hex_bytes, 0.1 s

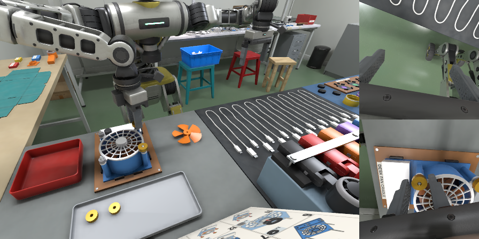R -134 326 422, 0 100 0, 61 0 -79, 31. L 318 251 763, 0 100 0, -88 0 -47, 110. Base. Camera 1223, 0 60 80, 100 0 0

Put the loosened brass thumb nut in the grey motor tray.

7FC8018028017FF80CB74800800800800800800000800800800
